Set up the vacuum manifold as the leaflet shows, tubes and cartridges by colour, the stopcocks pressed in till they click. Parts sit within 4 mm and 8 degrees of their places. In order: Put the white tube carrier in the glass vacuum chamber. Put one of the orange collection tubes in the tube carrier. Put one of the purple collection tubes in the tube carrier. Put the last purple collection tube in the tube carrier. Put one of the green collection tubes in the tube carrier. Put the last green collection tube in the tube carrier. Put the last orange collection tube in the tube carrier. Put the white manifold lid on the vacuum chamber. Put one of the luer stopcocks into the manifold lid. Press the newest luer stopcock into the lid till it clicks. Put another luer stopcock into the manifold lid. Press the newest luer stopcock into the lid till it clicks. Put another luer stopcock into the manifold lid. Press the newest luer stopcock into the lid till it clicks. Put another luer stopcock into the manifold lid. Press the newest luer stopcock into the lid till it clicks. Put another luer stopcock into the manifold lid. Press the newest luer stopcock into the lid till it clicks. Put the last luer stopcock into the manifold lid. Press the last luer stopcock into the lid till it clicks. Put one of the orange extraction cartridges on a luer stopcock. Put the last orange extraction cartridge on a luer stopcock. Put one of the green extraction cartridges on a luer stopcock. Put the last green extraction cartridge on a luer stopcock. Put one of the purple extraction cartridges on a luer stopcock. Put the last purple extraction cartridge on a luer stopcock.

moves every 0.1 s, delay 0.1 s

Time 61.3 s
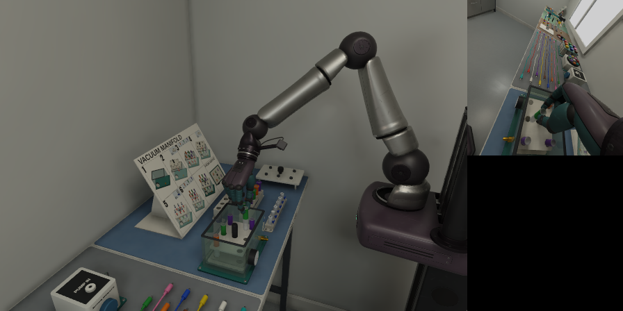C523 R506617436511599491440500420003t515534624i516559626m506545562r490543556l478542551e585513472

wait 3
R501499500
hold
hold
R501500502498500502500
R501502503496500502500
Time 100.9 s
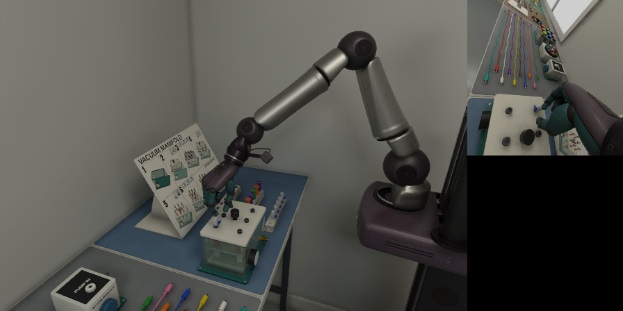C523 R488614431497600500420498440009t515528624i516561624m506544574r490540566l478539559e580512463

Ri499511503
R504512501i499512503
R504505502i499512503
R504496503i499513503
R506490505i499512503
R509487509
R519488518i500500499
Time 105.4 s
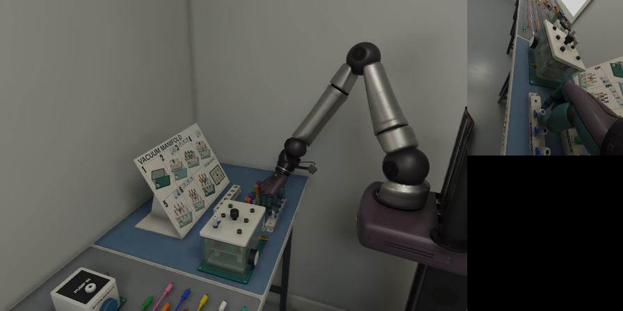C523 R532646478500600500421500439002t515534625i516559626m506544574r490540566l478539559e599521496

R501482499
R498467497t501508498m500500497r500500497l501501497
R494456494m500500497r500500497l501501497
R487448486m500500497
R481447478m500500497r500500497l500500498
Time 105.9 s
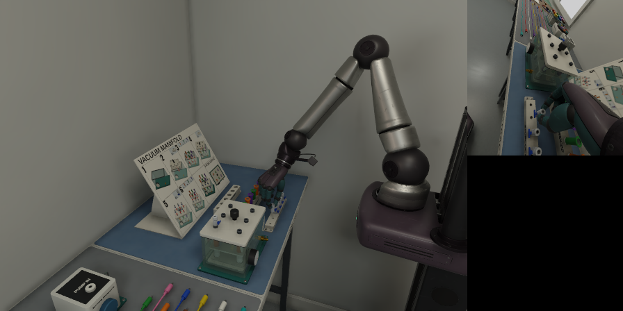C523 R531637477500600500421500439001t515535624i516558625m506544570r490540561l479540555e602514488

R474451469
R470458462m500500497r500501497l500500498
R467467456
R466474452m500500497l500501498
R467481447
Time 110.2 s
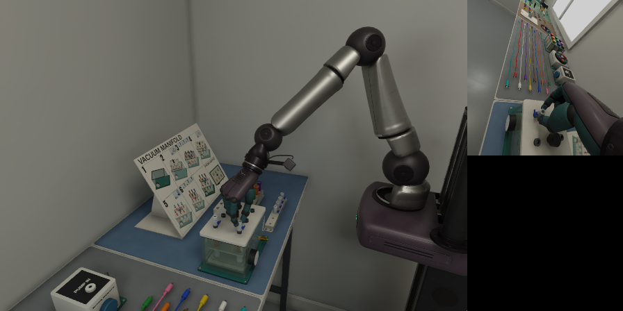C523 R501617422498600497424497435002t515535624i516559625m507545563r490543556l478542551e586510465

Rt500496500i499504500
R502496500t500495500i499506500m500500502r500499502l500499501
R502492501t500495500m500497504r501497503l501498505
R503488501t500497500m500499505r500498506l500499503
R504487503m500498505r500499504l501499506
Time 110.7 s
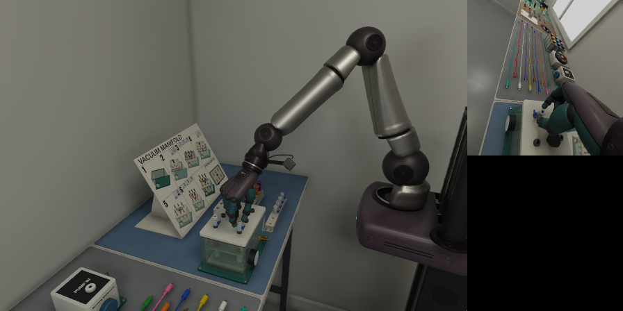C523 R501616422498600497424497435010t515529624i515565626m507544564r490541558l478541552e587510464

R506490504501500499500m500500507r500500503l501499504
R509493507r500500502
R509497507502500498500m499501504r500500502l500500502
R509499507r500500502l500500501
R506500504m500501501r500500502l500500501
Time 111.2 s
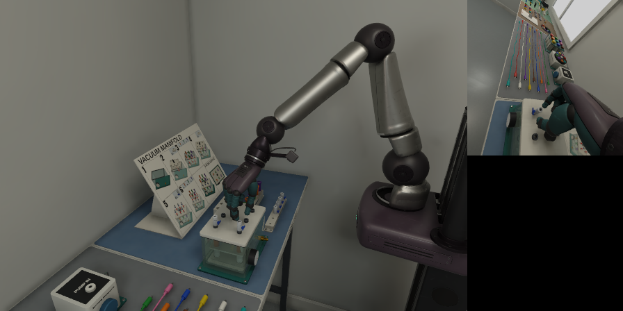C523 R504612424499600499424498435011t515528624i515566626m507543573r490540563l479539558e591508462

Rm500500501r500500502
hold
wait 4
R502501501
R503503502
R503507501
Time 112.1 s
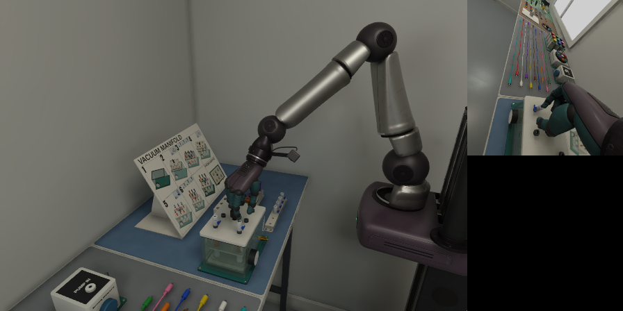C523 R505612425500600500424500435011t515528624i515566626m506543574r490540566l478539559e592507462

R502510500
R502512499
R503515499
R504515499
R504514500501499498500
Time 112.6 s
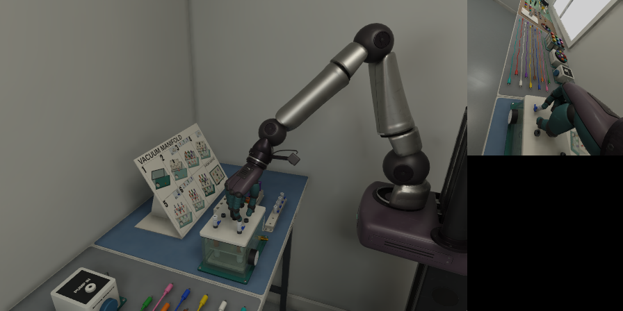C523 R505614425498600499424498435010t515528624i515563624m506543574r490540566l478539559e590508464

Ri499505502
hold
Ri499507502
hold
Ri499508503
Ri499509503
hold
R504512501i499510503e493501497
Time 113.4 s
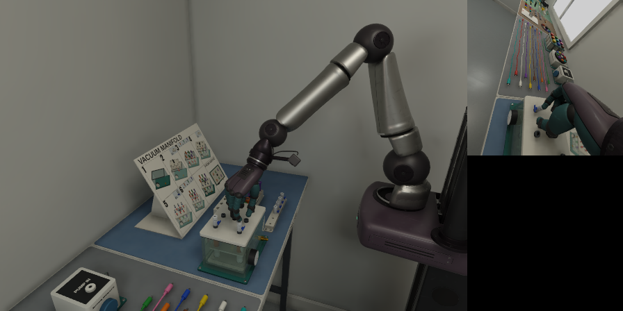C523 R504614424497600499424497435009t515528624i515562624m506543574r490540566l478539559e590508464

R504505502i499510503
R504496503i499511503
R505490507
R506486512i499508501
R513488525i500499499
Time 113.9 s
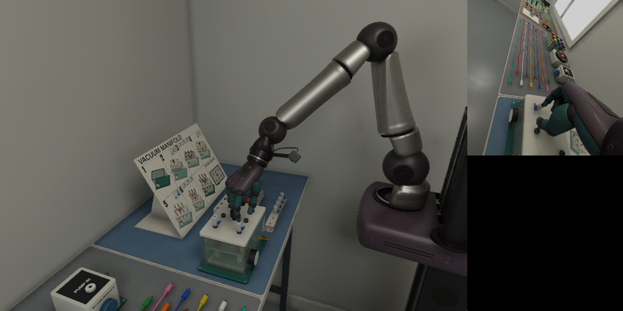C523 R505612426499600500425499434014t515528624i515572627m506543574r490540566l478539559e592507462

R520494538i500494498
R525503550500501500500i500493498
R527509556
R528514557500502500500i500498500
R529517557
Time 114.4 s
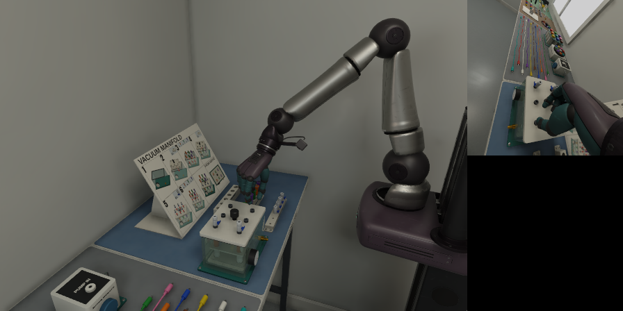C523 R514612445499600500424499435012t515528624i515566625m506543574r490540566l478539559e601505464

R529520556
R529522556500501499500
R528525554500502499500
R528528553
R526533549
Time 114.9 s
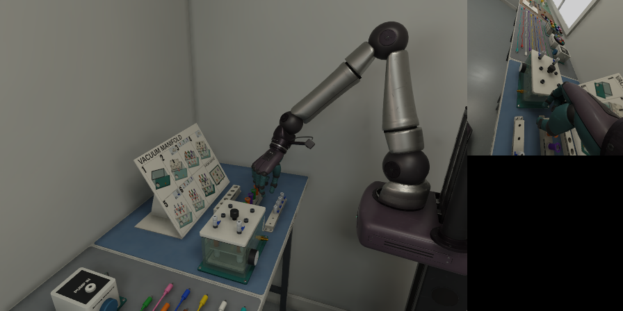C523 R526622470500600499422500437011t515528624i515566626m506543574r490540566l478539559e605507473

R524539545501501500500e497518538
R518544533
R512546521
R507539509
R503528503
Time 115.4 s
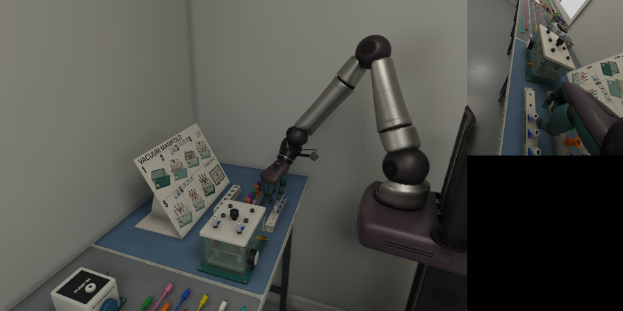C523 R535640485500600500422500438011t515528624i515566626m506543574r490540566l478539559e604516491

R501515500
R501506499
hold
hold
hold
hold
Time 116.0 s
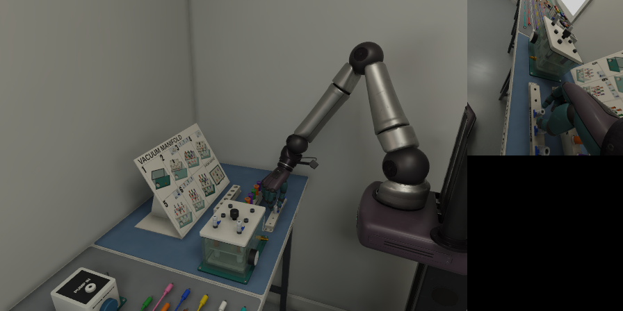C523 R535646486500600500422500438011t515528624i515566626m506543574r490540566l478539559e602521497

hold
hold
hold
R500500499
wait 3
R501500499t501505500i501494500
hold
Rt500504500i501493500
R501500499t500504500i501493500
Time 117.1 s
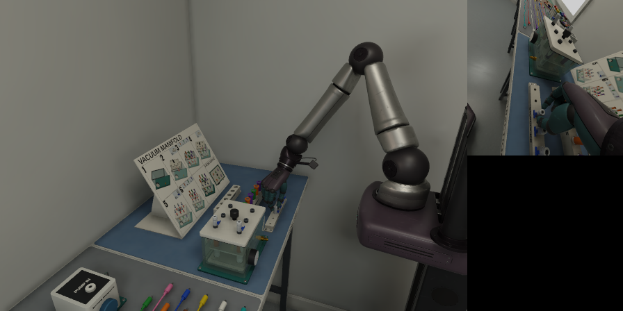C523 R535646486500600500422500438006t515531624i516562626m506543574r490540566l478539559e602521498

Rt500504500i501494500
Rt500501500i500497499
Rt500506498i500494497m500500499r500500499l500500499
R501499500t501509497i501491496m500500497r500500497l501500497
R501492500
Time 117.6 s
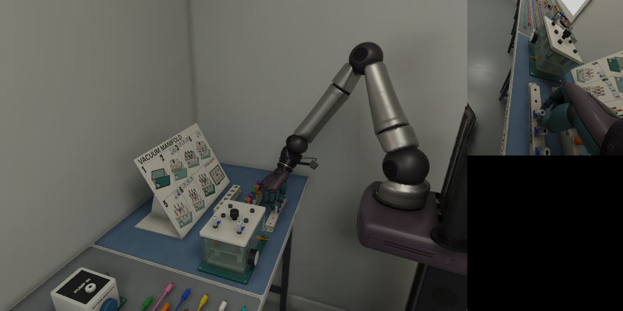C523 R535646485500600500422500438003t515533625i516557626m506543574r490540566l478539559e602521498

R500482499t501510497i502491497m500500497r500500497
R497469494m500500497r500500497l501500498
R492459489m500500497l501500498
R483454480t501509497i501491497m500500497r500500497l500500498
R475454472m500500497r500501497l500500498
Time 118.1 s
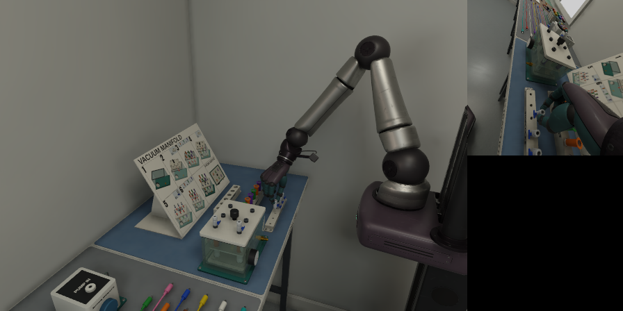C523 R534637484500600500422500438001t515534624i517557625m506544569r490540561l479539555e604515490

R468458465499499500500
R465461462m500500497r500501498l500501498
R462465461499498501500
R461469460
R459473459499498501500m500501498r499501499l500501499
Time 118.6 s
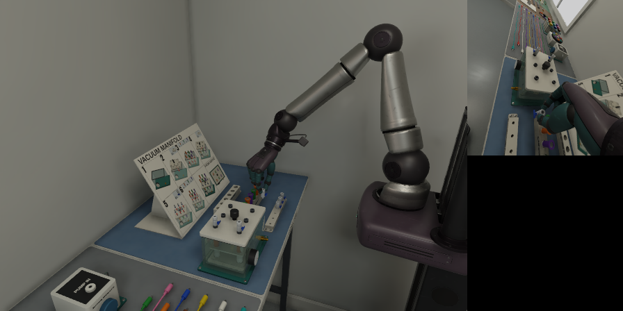C523 R520619469500600500422500437001t515534624i516557625m506544565r490541558l479540552e602508474

R458476458
R457481457499499501500
R456486458499499501500r500501499l500501499
R459496461
R464505466
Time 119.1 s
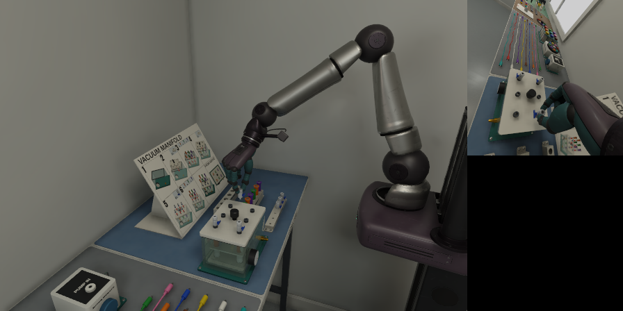C523 R500609451499600499424499435002t515534624i516557625m506545563r490542557l478542551e593509470

R476513477
R487514488
R497511497
hold
hold
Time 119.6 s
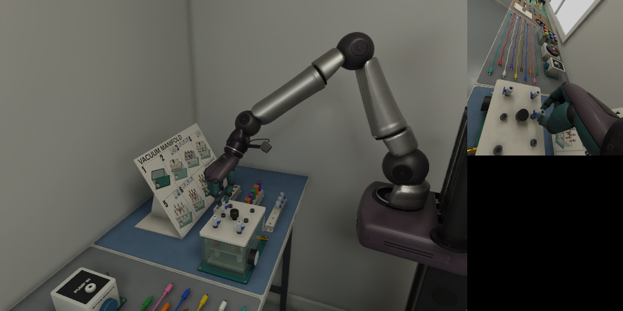C523 R489613441499600498424498435002t515534624i516557625m506545563r490542556l478542551e582513470

R501499500
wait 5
R502499501
hold
hold
R502499501
hold
hold
hold
hold
R501501500501501501500
R501503500
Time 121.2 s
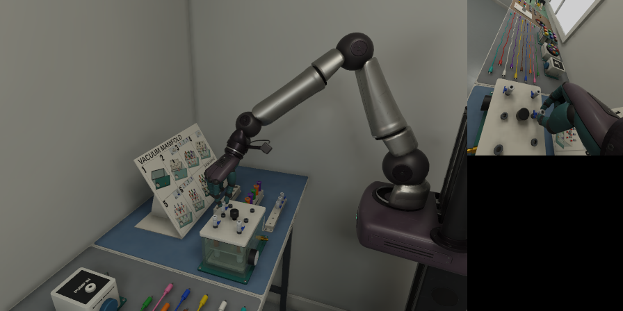C523 R490614441499600498424498435002t515534624i516557625m506545563r490542556l478542551e582513470

R501505500
R502506500
R502506500
R502504500
hold
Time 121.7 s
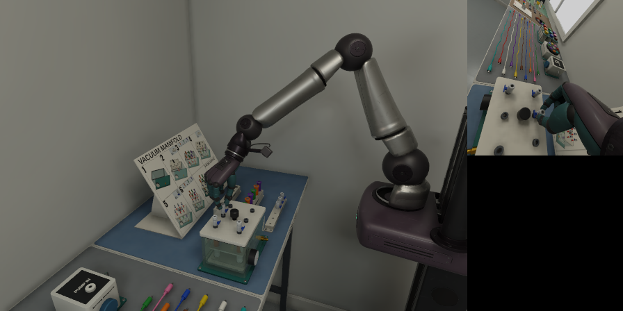C523 R489616441498600499424498436002t515534624i516557625m506545563r490542556l478542551e581514470

hold
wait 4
R501500501t501504499i501495499
Rt500501500i500499500
Rt500498500i500502500
Rt500496500i500504500
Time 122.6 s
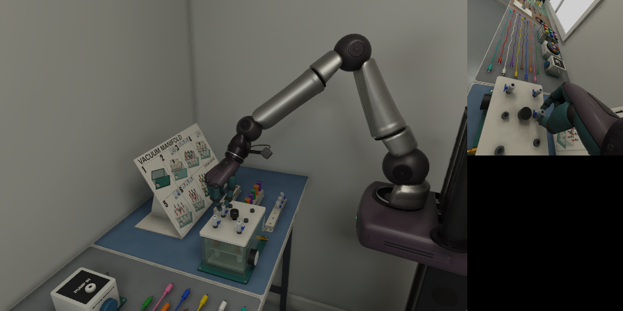C523 R489617441498600499424498436003t516533624i516558626m506545563r490542556l478542551e581514471

R502496500t500494500i499508499m500500502r500499502l500499501
R502492500m500499505r500497503l501498505
R503488501t500499500i499504500m500499504r500499506l500499503
R504488502m500499506r500499504l501498505
R506490505500500499500m500500505r500500503l501499504
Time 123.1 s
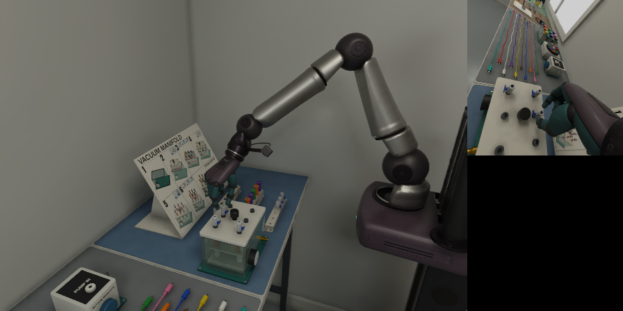C523 R490615441498600499424498435012t515527624i515566625m506544567r490540559l478540554e582513470

R509493507m500500505r500500502
R510497508m500500502r500500502
R510499508500500499500m500500502r500500502l500500502
R507500505m500500502r500500502
Rr500500502
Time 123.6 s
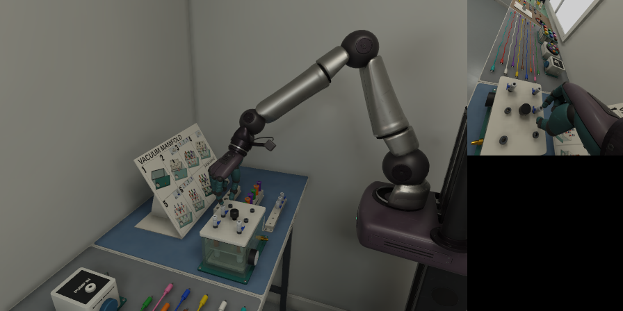C523 R493612444499600499424499436011t515529624i515566626m506543573r490540564l479539559e585512470

hold
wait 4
R502501500
R502503500
R502507500
R501510499
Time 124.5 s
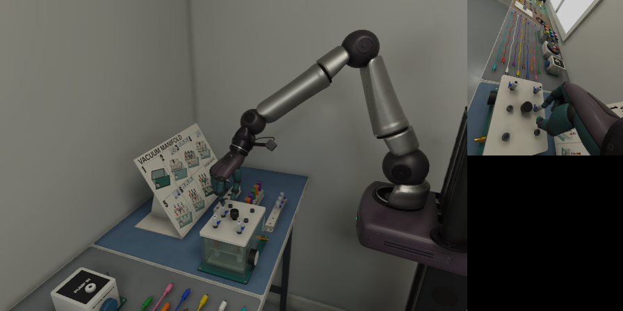C523 R494613444500600499424500435011t515529624i515566626m507543574r490540566l479539560e585512470

R501512499e493503499
R502515499e492504500
R503515499e493504500
R504514500501500498500i499504501e494504502
Ri499505502
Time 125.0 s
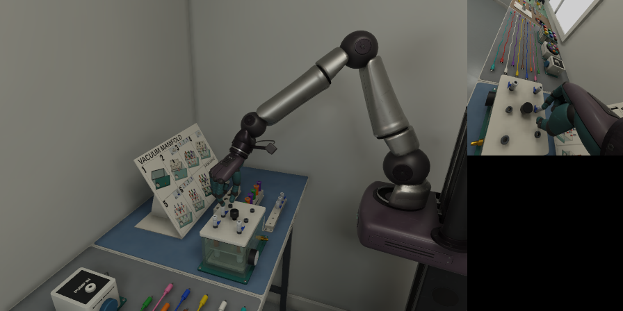C523 R493614444498600499423498436009t515529624i516562624m507543574r490540566l479539560e584512470

Ri499506502
Ri499507502
hold
Ri499508503
Ri499508503
Ri499509503
R504512501
R504505502i499510503
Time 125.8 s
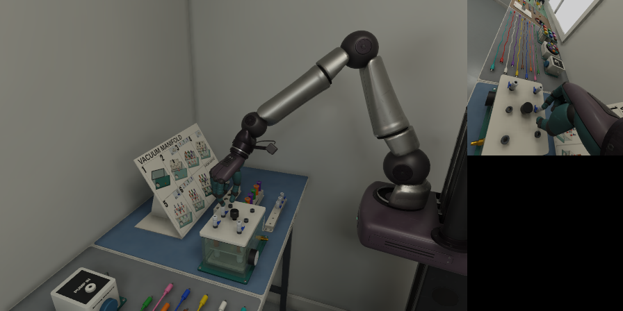C523 R493614444498600499423498436009t515529624i515562625m507543574r490540566l479539560e584512470

R504496503i499510503
R506491505i499510502
R510487509
R522490518i500500499
R534496527500501500500i501494498
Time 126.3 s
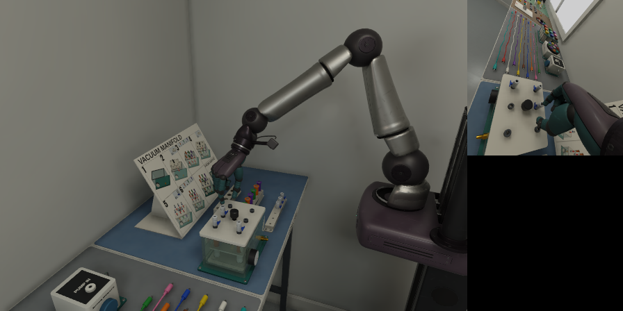C523 R495611446500600500424500436014t515529624i514573627m507543574r490540566l479539560e587511469

R542505536i501493498
R545511540500501500500
R546517543
R545519544500501500500
R544521545
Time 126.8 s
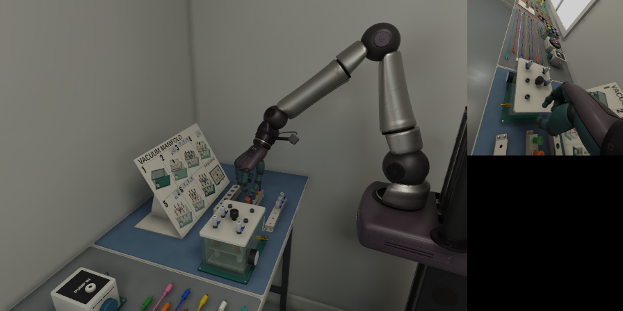C523 R513615462500600500423500437011t515529624i515566625m507543574r490540566l479539560e599508471

R542522545500501499500
R540525545
R538528545500501500500
R535532545500501500500e505512528
R531536542e502517533
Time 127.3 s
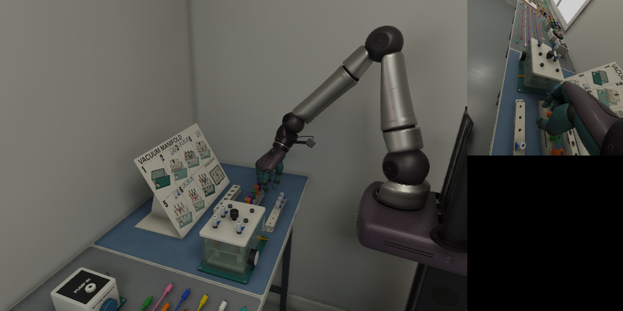C523 R531626483500600499422499438011t515529624i515566625m507543574r490540566l479539560e606509480

R521540531
R513542519
R506536509
R502527503
R501515500
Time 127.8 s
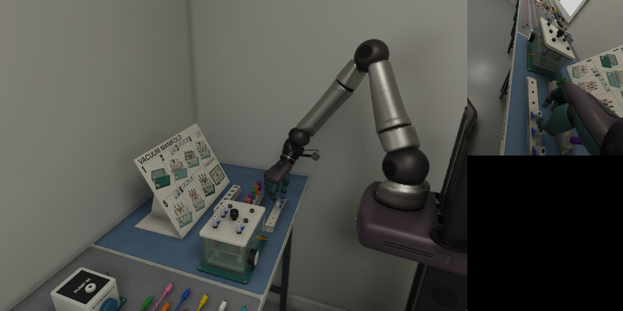C523 R538643494500600499421499438011t515529624i515566625m507543574r490540566l479539560e605519496

R501506499
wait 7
R500500499
hold
hold
R500500499t500504500i500497500
hold
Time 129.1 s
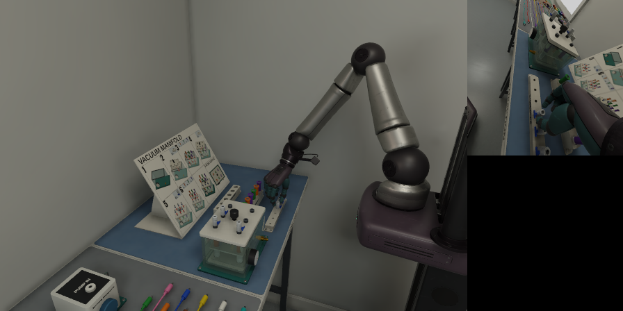C523 R538646493500600500421500438011t515529624i515566625m507543574r490540566l479539560e604521499

Ri500497500
Rt500504500i500496500
hold
Rt499504500i500496500
Rt499504500i500496500
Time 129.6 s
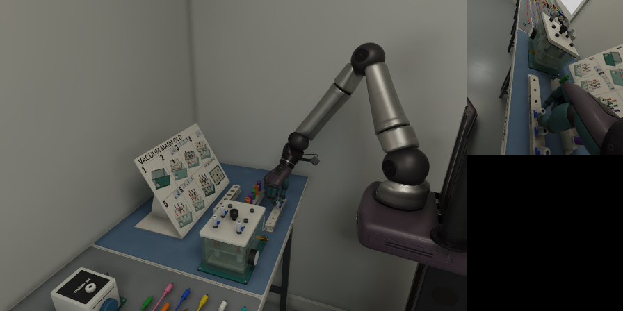C523 R538646493500600500421500438003t516534624i516561625m507543574r490540566l479539560e604521499

R501499500t500502499i500497499
R501492499t501506498i501494498m500500497r500501498l500500498
R500483499t501508497i501493497r500500497l501500497
R499468495t501509498i501492498m500500497
R497457490m500500497r500500497l501501497
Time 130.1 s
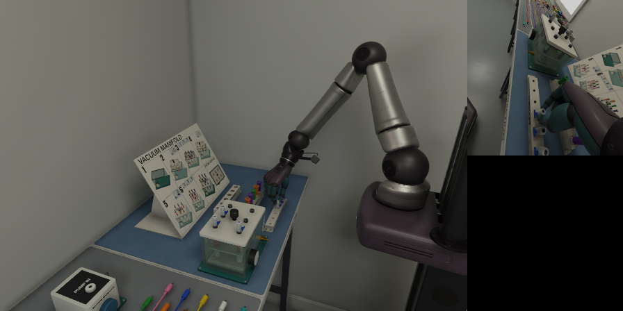C523 R538644493500600499421500438001t515535624i516559625m507544572r490540564l479539558e605520497

R493450478t501508498m500500497r500500497
R488451467m500500497l500500498
R483457456m500500497r500500497l500500498
R480464450500499500500
R477470446499499501500m500500497r500501497l500501498
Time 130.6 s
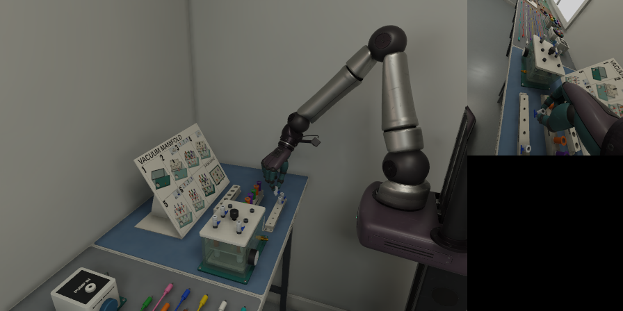C523 R534624483500600500421500438001t515536624i516559626m507544568r490540560l479540555e608508478

R475476445499499501500
R473481444499499501500m500500497l500501498
R471485444499499501500
R469488444499499501500m500501498r500501499
R468492445499499501500
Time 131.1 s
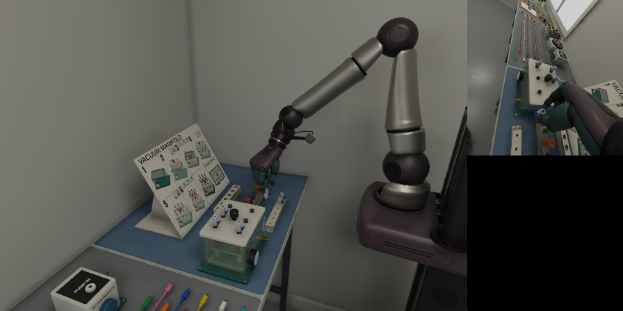C523 R522613459499600499422499437001t515536624i516559626m507544564r490541557l478541552e607505466

R468497449
R471501455r499501499l500501499
R478504466
R486506477
R493504489
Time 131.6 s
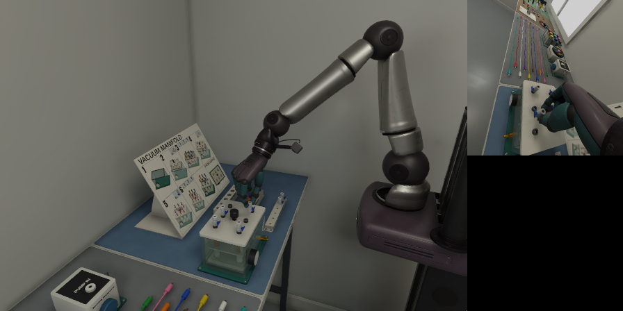C523 R508612437499600498423498436001t515536624i516559626m507545563r490542556l478542551e597507465

hold
hold
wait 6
R502499501
hold
hold
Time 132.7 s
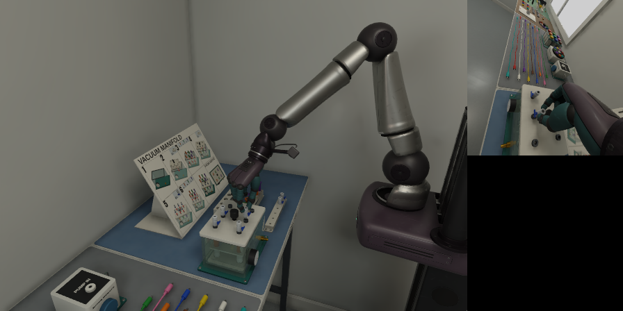C523 R506614434499600498423498436001t515536624i516559626m507545563r490542556l478542551e594507466

hold
R503500502498498501500
R503501502497497502500
R503503503
R502504501
R502506500
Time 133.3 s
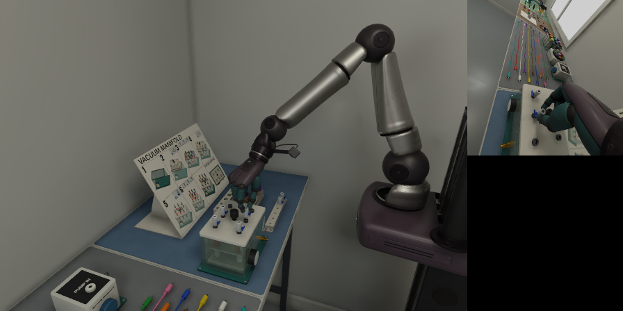C523 R507614435497600496425495435001t515536624i516559626m507545563r490542556l478542551e594508469

R502506500
hold
hold
R501500500500500501500
hold
